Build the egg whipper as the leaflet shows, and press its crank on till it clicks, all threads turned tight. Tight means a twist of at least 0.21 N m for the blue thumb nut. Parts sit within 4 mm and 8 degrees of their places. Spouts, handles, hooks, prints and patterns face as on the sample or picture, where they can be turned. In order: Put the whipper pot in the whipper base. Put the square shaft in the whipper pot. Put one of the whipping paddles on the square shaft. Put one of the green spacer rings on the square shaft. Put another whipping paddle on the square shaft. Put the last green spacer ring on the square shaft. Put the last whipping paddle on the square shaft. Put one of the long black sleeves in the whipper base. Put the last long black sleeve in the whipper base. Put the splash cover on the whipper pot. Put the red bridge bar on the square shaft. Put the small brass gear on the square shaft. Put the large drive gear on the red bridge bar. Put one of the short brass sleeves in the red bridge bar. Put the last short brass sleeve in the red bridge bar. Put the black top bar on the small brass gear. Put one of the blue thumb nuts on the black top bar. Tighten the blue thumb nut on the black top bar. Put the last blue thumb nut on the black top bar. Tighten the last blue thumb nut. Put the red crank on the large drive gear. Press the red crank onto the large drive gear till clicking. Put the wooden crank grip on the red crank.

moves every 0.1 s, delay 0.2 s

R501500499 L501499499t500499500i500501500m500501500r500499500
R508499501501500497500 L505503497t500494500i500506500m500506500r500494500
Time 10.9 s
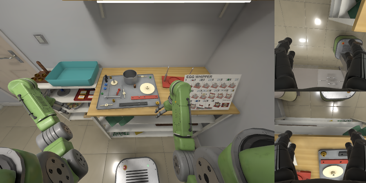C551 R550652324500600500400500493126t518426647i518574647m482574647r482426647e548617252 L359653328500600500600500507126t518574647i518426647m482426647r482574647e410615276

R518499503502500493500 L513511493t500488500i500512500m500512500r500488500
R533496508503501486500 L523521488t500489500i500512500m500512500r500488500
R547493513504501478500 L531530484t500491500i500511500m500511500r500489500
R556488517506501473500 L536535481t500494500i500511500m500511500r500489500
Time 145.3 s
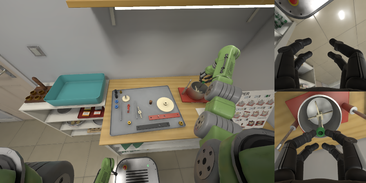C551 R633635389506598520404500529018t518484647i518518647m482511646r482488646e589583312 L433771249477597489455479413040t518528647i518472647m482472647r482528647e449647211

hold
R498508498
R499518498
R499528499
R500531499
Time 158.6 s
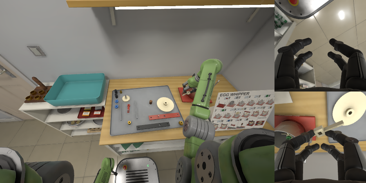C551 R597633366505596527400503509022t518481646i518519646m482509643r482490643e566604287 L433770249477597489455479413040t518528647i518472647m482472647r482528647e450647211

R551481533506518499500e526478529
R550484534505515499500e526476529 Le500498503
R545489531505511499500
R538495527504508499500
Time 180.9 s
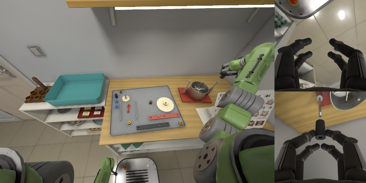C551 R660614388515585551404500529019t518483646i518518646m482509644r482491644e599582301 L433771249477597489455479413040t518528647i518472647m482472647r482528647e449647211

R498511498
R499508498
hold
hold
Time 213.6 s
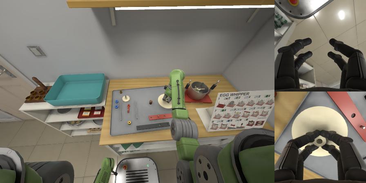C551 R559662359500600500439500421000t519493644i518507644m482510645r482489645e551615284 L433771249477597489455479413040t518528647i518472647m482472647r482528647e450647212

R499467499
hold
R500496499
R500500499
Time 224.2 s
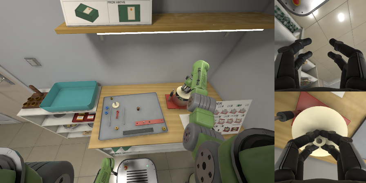C551 R604664382500600502411501454000t520493644i518506644m482508644r482489645e574602309 L433771249477597489455479413040t518528647i518472647m482472647r482528647e450647212

R499513500i500492496m500492496r500511495
R499508499t499503498
Rt499499499i500498498m500497498r500506497
Rt499492501i500507501m500506501r500497500
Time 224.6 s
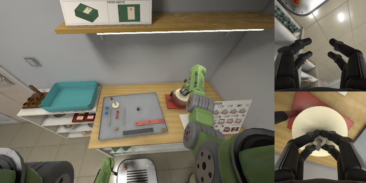C551 R604671382500600502411501454000t520493644i518506644m482508644r482489645e574603309 L433771249477597489455479413040t518528647i518472647m482472647r482528647e449647211

Rt499487502i500514502m500512502r500491501
Rt499487503i500515503m500513503r500491501
R500500499t498489502r500491501
Rt499493501i500505501m500504501r500494501
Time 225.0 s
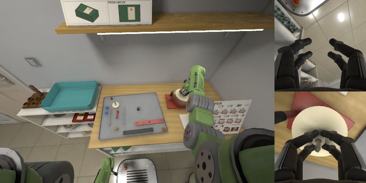C551 R604672382500600502411501454014t520484645i518514645m482515645r482484646e574604310 L433771249477597489455479413040t518528647i518472647m482472647r482528647e449647212

Rt499497500r500498500
Rt500501500r500501500
Rt500503500
hold
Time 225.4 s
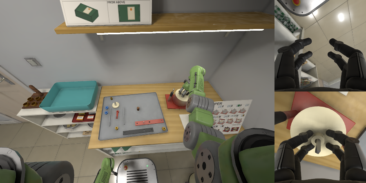C551 R604672382500600502411501454029t518476647i518521646m482521647r482477647e574604310 L433771249477597489455479413040t518528647i518472647m482472647r482528647e449647212

hold
hold
R499490499
R499481499
R499475499
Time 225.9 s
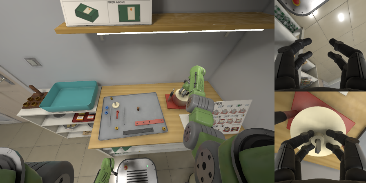C551 R604672382500600502411501454026t518479647i518521646m482521647r482479646e574603310 L433771249477597489455479413040t518528647i518472647m482472647r482528647e449647211

R499479498
R499499498
R499518499
R499506499
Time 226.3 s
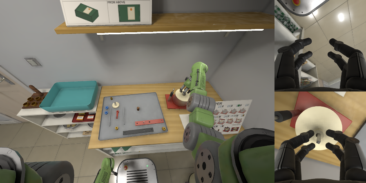C551 R604664383501600503411502454026t518479647i518521646m482521647r482479646e574601309 L433771249477597489455479413040t518528647i518472647m482472647r482528647e449647212

R500481499e499497499
R499472499
R499480497
R499489498
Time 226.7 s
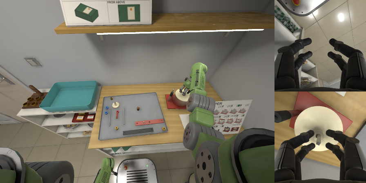C551 R604663382500600503411502454026t518479647i518521646m482521647r482479646e574601309 L433771249477597489455479413040t518528647i518472647m482472647r482528647e449647211

R499496499
hold
hold
hold
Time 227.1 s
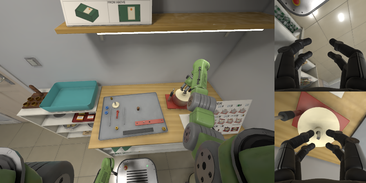C551 R604659383500600502411501454026t518479647i518521646m482521647r482479646e574600310 L433771249477597489455479413040t518528647i518472647m482472647r482528647e449647212

hold
Rt500497501i500502501m500502501r500498501
Rt500485504i500515504m500515504r500485504
Rt500470504i500534504m500534504r500466504
Rt500457500i500545500m500546500r500455500
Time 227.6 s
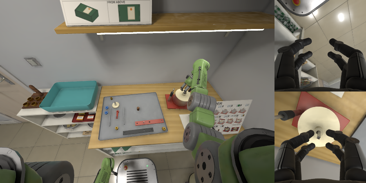C551 R604660382500600502411501454029t518477647i518522647m482522647r482478647e574600310 L433771249477597489455479413040t518528647i518472647m482472647r482528647e449647211

Rt500462496i500539496m500539496r500461496
hold
Rt500490497
hold
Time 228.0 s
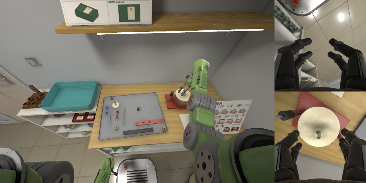C551 R604660382500600502411501454120t518432648i518568649m482568649r482432649e574600309 L433771249477597489455479413040t518528647i518472647m482472647r482528647e449647211

hold
hold
R499489498t501502500i500499500m500499500r500501500
R496480496500498500500t501510500i500493500m500494500r500507500
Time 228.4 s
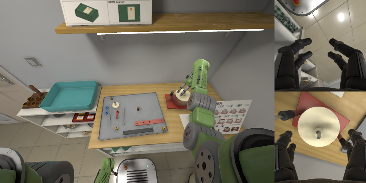C551 R604660382500600502411501454126t518426646i518573647m482573647r482427647e574600310 L433771249477597489455479413040t518528647i518472647m482472647r482528647e449647211

R483478486500495499500t500513500i500488500m500488500r500512500
R469484475500492500500t500511500i500488500m500489500r500511500
R460496468500488500500t500508500i500489500m500490500r500511500
R458508467499485500500t500505500i500489500m500489500r500511500
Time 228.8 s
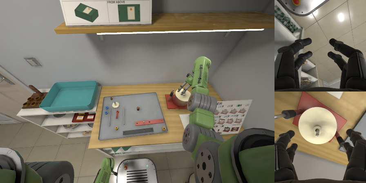C551 R599653379501600503414502450111t519437647i518564647m482564647r482436647e569601304 L433771249477597489455479413040t518528647i518472647m482472647r482528647e449647211

R461516469498483500500t500505500i500489500m500489500r500511500
R465518473498482500500t500505500i500489500m500489500r500511500
R470518476499481500500t500506500i500489496m500489498r500511497
R472517478499481501500t500507500i500489492m500489494r500511493
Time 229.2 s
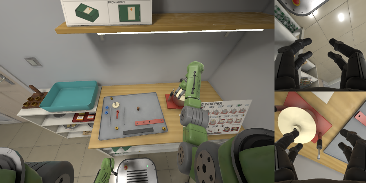C551 R584656367501600503426503432091t519445647i518551647m482552647r482448647e561611292 L434771249477597489455479413040t518528647i518472647m482472647r482528647e450647212

R474515479499481501500t500508500i500488487m500488489r500512488
R475514479499481500500t500509497i500489487m500488485r500511486
R476514479499481500500t500509493i500496493m500496493r500504493
R475514480499481500500t500509490i500497496m500497494r500503495
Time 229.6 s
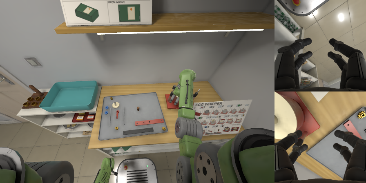C551 R572663358500600502448502415067t519453647i518536637m482537639r482464638e555618282 L433771249477597489455479413040t518528647i518472647m482472647r482528647e449647212

R475515480499481500500t500510488m500499498
R474516479499481500500t500508495i500497498m500497498r500503498
R471518477499481501500t500504502i500492497m500493497r500507497e490517477 Le500499500
R469520474499482501500t500497503i500500499m500500499r500501500
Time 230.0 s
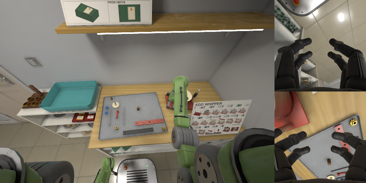C551 R562669350501600501473501404049t518466635i518531631m482532631r482468631e551624273 L434771249477597489455479413040t518528647i518472647m482472647r482528647e450647212

R466523472499483500500t500501495i500502501m500501500r500499500
R465527472500485500500t500502496i500499500m500498500r500501500
R468529474500488501500t500502495i500502501m500501501r500498501
R474528479500491501500m500501500
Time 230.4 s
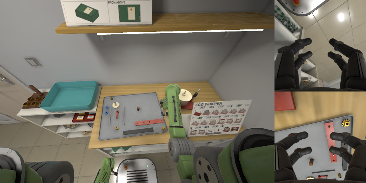C551 R549679339501600501499501400046t519468634i518530630m482530630r482471630e547631262 L433771249477597489455479413040t518528647i518472647m482472647r482528647e450647212

R483523486499494500500t500500498
R492517493499497500500r500499500
R497509498500499501500
hold
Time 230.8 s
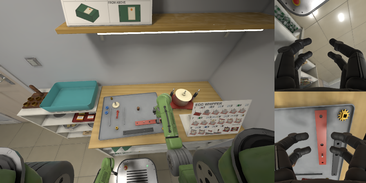C551 R539689332501600500510500401046t518469631i518531631m482530630r482469631e546635256 L434771250477597489455479413040t518528647i518472647m482472647r482528647e450647212

R500500499
hold
hold
hold
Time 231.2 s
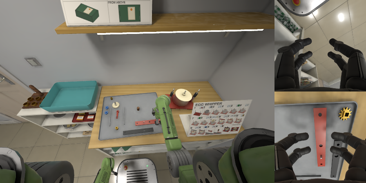C551 R539691332500600500511500401046t518469631i518531631m482531630r482469631e546635255 L434771249477597489455479413040t518528647i518472647m482472647r482528647e450647212

R501500500
hold
R501500500
hold
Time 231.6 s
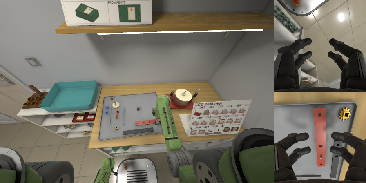C551 R539691332500600500511500401046t518469631i518531631m482531630r482469631e546635255 L434771249477597489455479413040t518528647i518472647m482472647r482528647e450647212

hold
R500506500
R500512499
R500517499
R500520500
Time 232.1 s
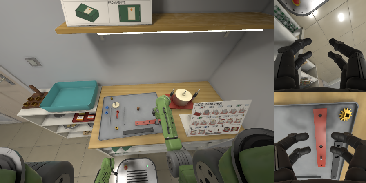C551 R539694332500600500511500401046t518469631i518531631m482531630r482469631e546636255 L434771249477597489455479413040t518528647i518472647m482472647r482528647e450647212

R500525500
R500527499
R500522499
R500514499
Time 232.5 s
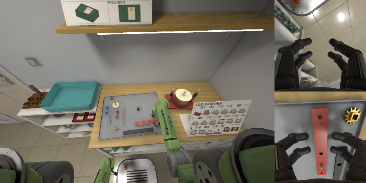C551 R539704332500600500511500401046t518469631i518531631m482531630r482469631e546638255 L434771249477597489455479413040t518528647i518472647m482472647r482528647e450647212

R500506500
R500502499
hold
Rt500501500i500498500m500498500r500503500
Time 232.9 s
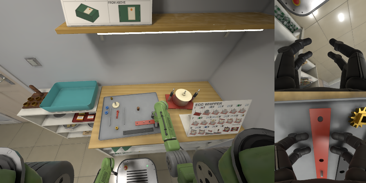C551 R539707332500600500511500401046t518469631i518531630m482531630r482470630e546639256 L434771250477597489455479413040t518528647i518472647m482472647r482528647e450647212

Rt500504500i500495500m500495500r500505500
Rt500505500
Rt500506500i500495501m500496501r500505501
Ri500496501m500496501r500505501
Ri500496500m500496500r500505500
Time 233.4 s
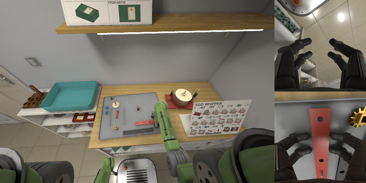C551 R539707332500600500511500401038t518473631i518527630m482527630r482474630e546639255 L434771250477597489455479413040t518528647i518472647m482472647r482528647e450647212

Rt500497500i500499500m500499500r500501500
Rt500500499i500495498m500495498r500505498
Rt500504497i500491496m500491496r500509496
Rt500508497i500487495m500487495r500513495
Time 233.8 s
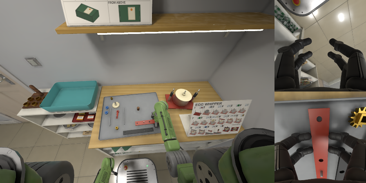C551 R539707332500600500511500401035t518474630i518525630m482525630r482476630e546639255 L434771250477597489455479413040t518528647i518472647m482472647r482528647e450647212

Rr500513495
Rt500506498i500490496m500489496
hold
R500497499
R500493499
R500486500
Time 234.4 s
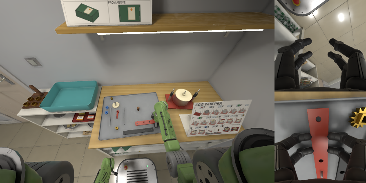C551 R539707332500600500511500401031t518476630i518522629m482523629r482477630e546639255 L434771249477597489455479413040t518528647i518472647m482472647r482528647e450647212

R500482499
R500481500
R500486499
R500502500
